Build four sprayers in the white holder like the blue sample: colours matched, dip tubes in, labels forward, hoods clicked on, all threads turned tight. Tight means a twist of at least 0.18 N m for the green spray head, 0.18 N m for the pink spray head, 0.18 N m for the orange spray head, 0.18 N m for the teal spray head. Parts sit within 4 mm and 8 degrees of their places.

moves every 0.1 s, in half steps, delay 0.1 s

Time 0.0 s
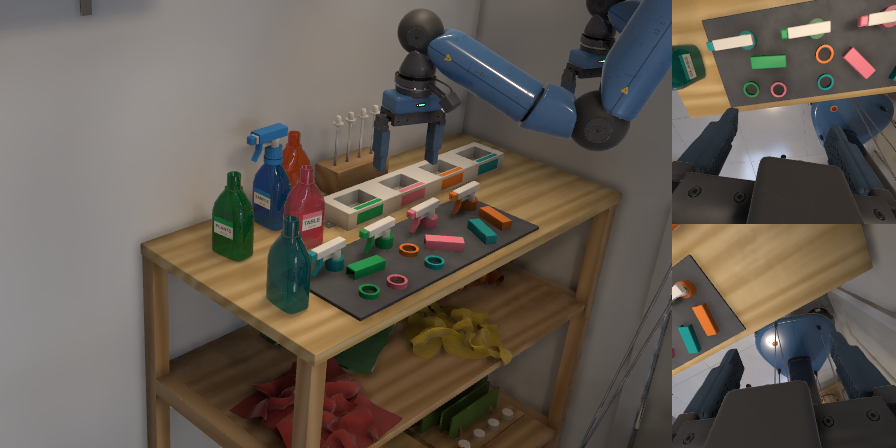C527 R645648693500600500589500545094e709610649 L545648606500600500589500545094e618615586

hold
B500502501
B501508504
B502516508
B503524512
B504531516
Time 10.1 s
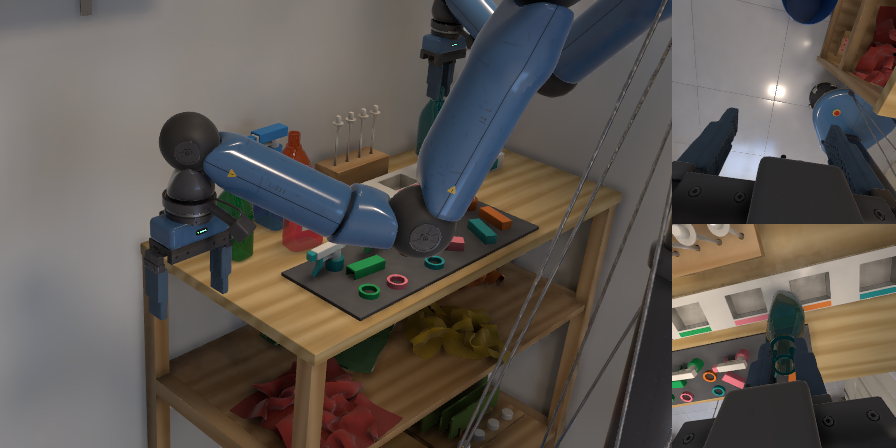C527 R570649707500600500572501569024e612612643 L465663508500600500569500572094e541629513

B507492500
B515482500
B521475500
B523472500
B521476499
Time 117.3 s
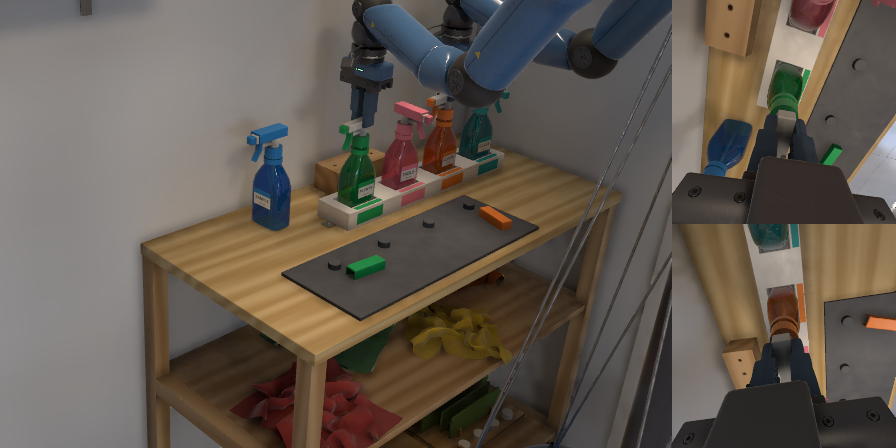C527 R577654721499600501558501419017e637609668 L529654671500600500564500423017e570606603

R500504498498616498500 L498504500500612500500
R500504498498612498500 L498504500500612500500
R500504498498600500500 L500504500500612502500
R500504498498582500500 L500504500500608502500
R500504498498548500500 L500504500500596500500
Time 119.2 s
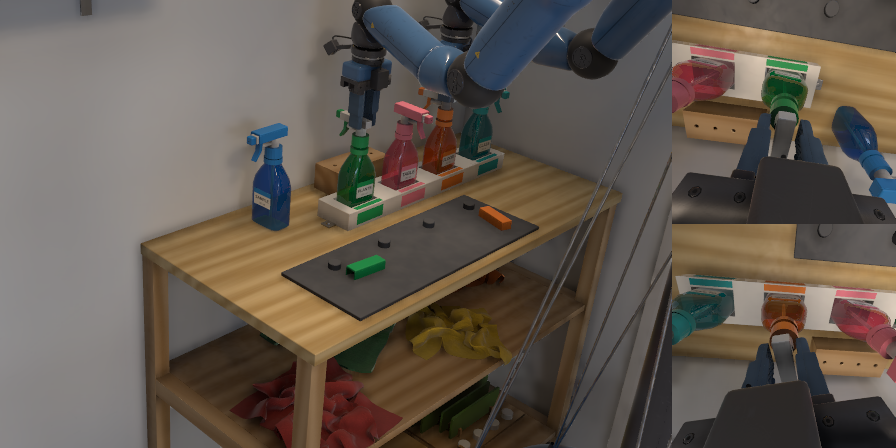C527 R577654721500600501451501413029e636609668 L528655671500600500428500431029e570606603

R500484498498490500500 L500482498500490500500
R502468498498474500500 L500464498500474500500
R502472498498442500500 L500468500500442500500
R500488498500406500500 L500488500500406500500
R500498500500388500500 L500498500500388500500
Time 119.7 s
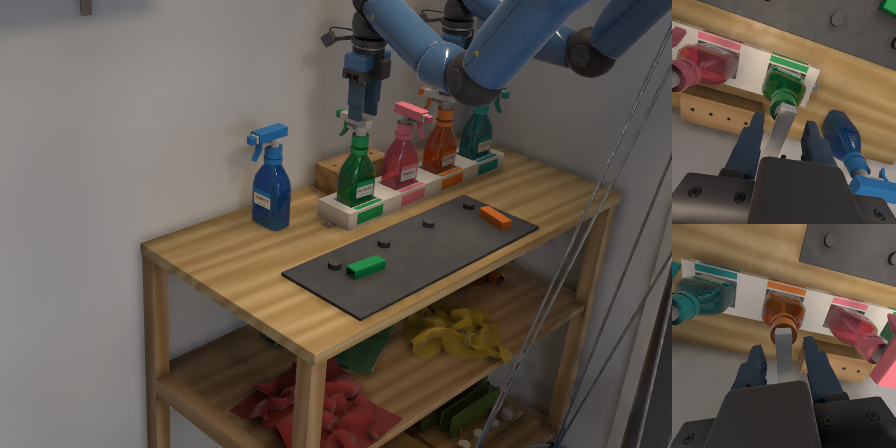C527 R577650720500600500492500400042e636609669 L528650671500600500464500407042e569606604

R500502500500384500500 L500500500500384500500
R500500500500382500500 L500500500500384500500
R500500500500382500500 L500500500500384500500
R500500500500382500500 L502500500500384500500
R500500500498382500500 L502500500500384500500
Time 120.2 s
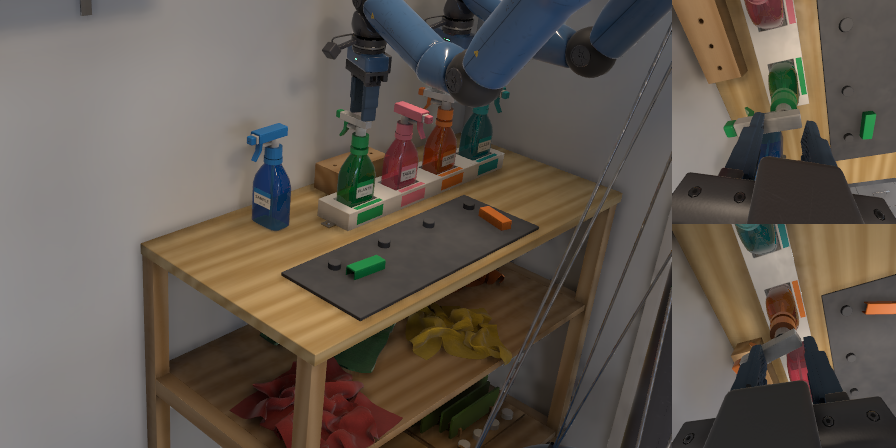C527 R577650720500600500580500440042e636609669 L528650671500600500558500419042e569606604

R500500500498382500500 L500500500500384500500
R500500500500382500500 L500500500500384500500
R500500498500384500500 L500500500500388500500
R500498498500384500500 L500500498500394500500
R502498500500382500500 L500500498500430500500
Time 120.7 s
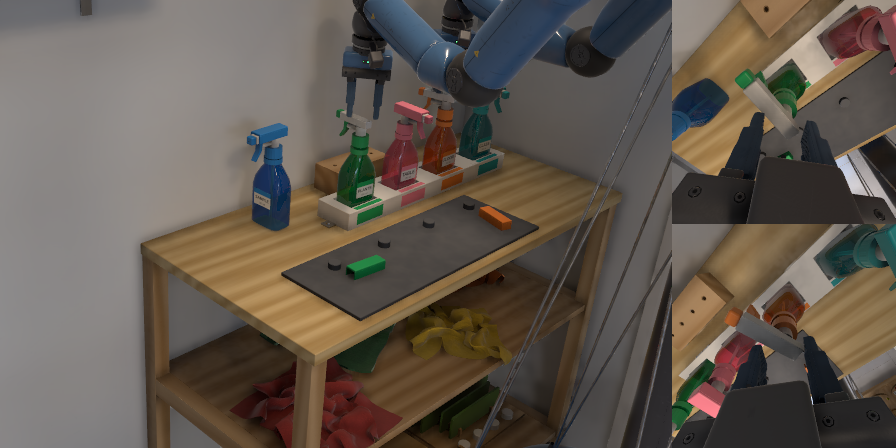C527 R577650720500600500589500545042e636609669 L528650671500600500599500513042e570606604

R502500500500382500500 L500500500500474500500
R500500500500384500500 L500500500500496500500
R500500500500384500500
R500500500500382500500
R500500500500382500500
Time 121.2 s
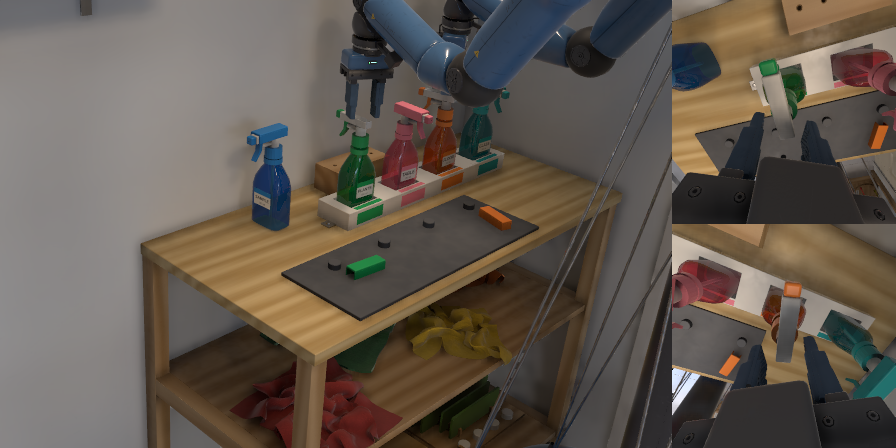C527 R577650720500600500488500599042e636609669 L528650671500600500594500534042e570606604

R500500498500382500500
R500498498500382500500
R500498500500382500500
R500500500500382500500
R500500500500384500500
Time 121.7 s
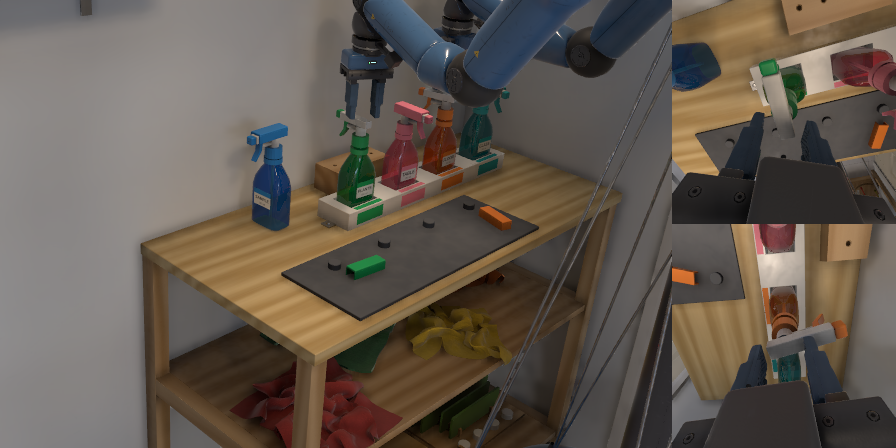C527 R577650720500600500410500543042e636609669 L528650671500600500594500534042e570606604

R502500500500384500500
R502500500500386500500
R500500500500394500500
R500500500500430500500
hold
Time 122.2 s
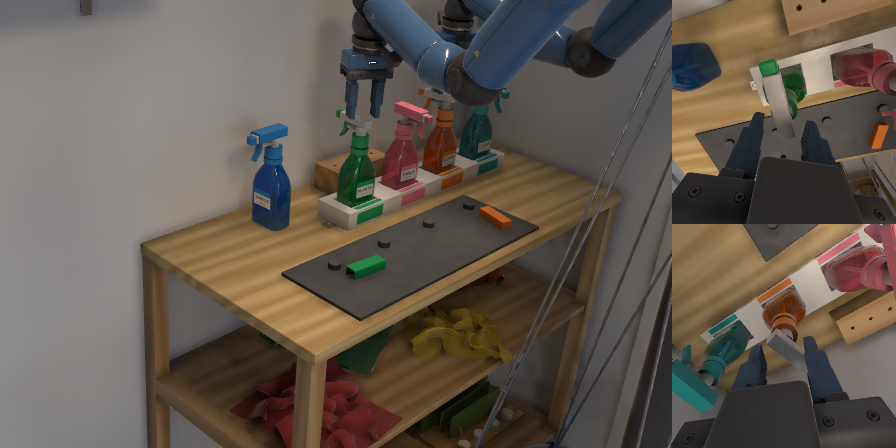C527 R577650720500600500416500445042e636609669 L528650671500600500594500533042e570606604

R500498498500496500500
hold
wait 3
R502498500
hold
hold
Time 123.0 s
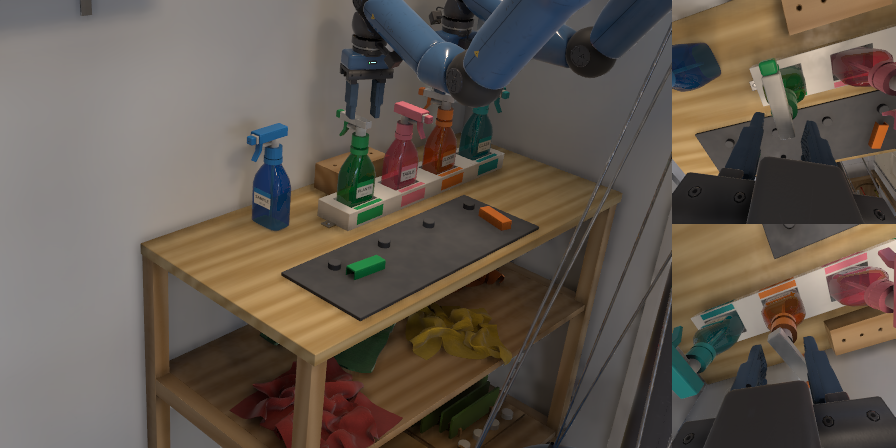C527 R578650720500600500419500441042e636609669 L528650671500600500594500533042e570606604

R500518498 L502516500
R500532498500500500469 L500530500500500500469
R500524500 L500524500
hold
hold
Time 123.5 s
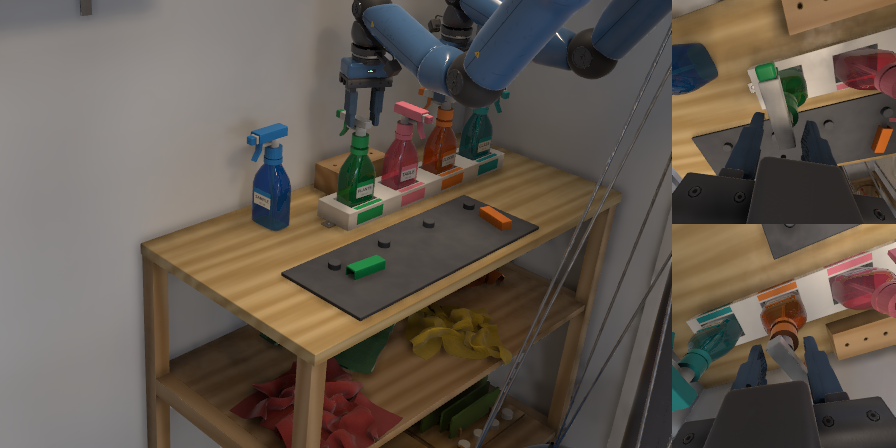C527 R577654720500600500419500441034e636609668 L528655671500600500594500533027e570606603

hold
hold
hold
hold
R500498498500506500493 L500500498500506500493
R500498498500536500500 L500500498500536500500
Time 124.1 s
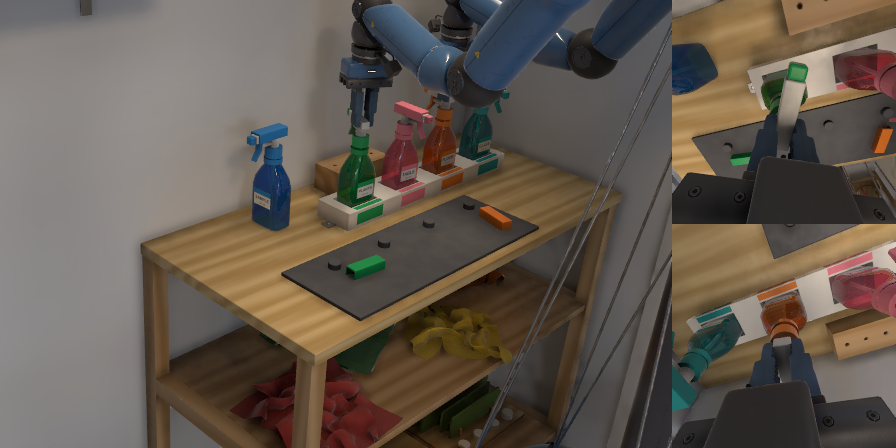C527 R577654720500600500419500441017e636609668 L528655671500600500594500533017e570606603

R500500500500572500500 L500500500500570500500
R502500500500596500500 L500500500500592500500
R502500500500608500500 L500500500500604500500
R502500500500614500500 L500500498500608500500
R500500498500614498500 L500500498500608500500
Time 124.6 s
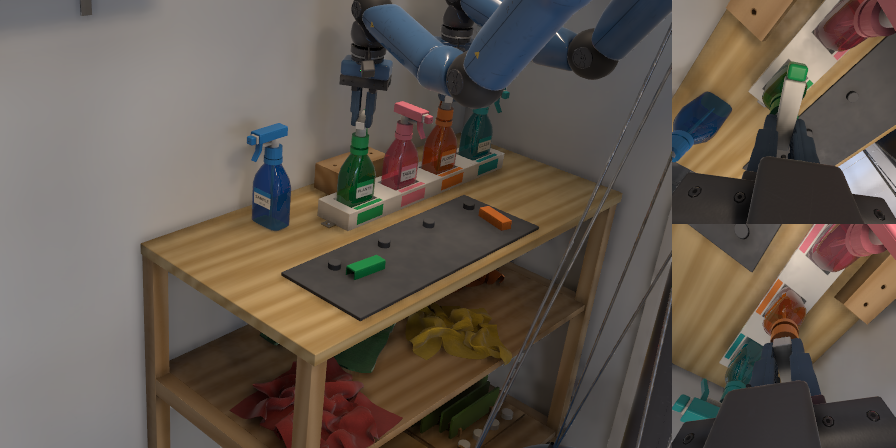C527 R577654720499600500404499527017e637609668 L528655671500600500586500450017e570606603

R500500498500614498500 L502500498500610500500
R502500498498614498500 L502500500500610502500
R502500500498614500500 L500500500500610502500
R502500498498614498500 L500500500500610500500
R502500498498614498500 L500500500500608500500
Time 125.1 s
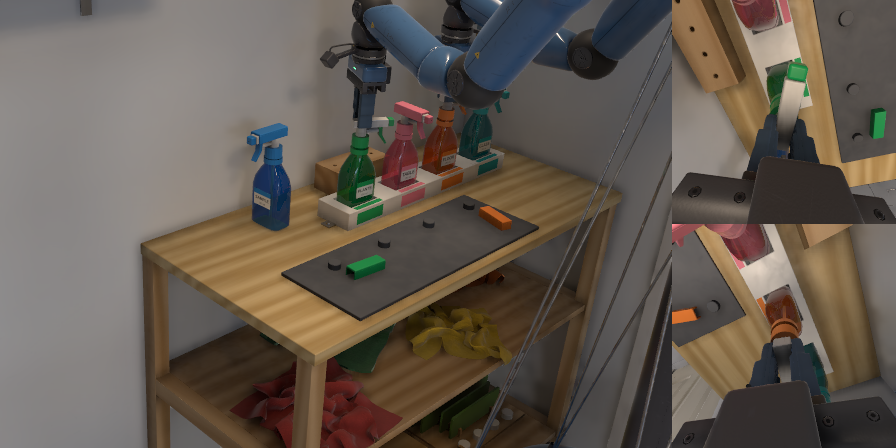C527 R577655720499600500468499595017e637609668 L528655671500600500510500401017e570606603

R502500498498614498500 L500500500500606500500
R502500498498614498500 L500500498500600500500
R502500498498614498500 L500500498500584500500
R504500498496614498500 L500500498500550500500
R504500496496614498500 L500500500500518500500
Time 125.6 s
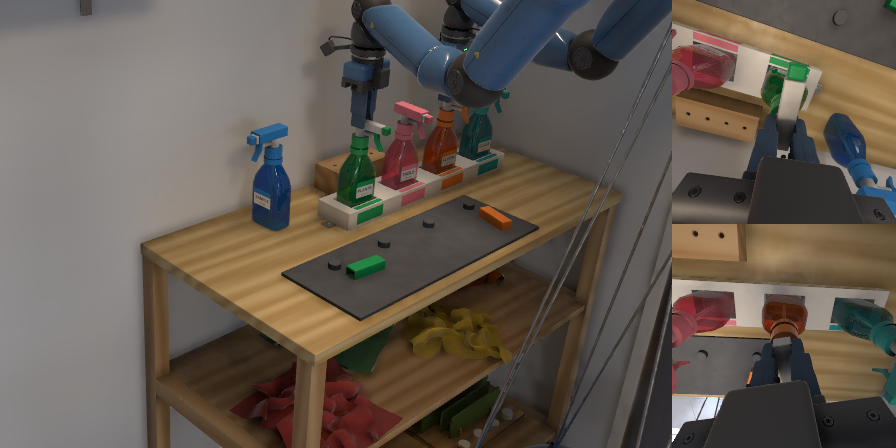C527 R577655721499600501576500565017e637610668 L528655671500600500429500430017e570606603

R502500496496614498500
R500500496496614498500
R500500496496614498500
R500500496498614498500
R500500496498614500500
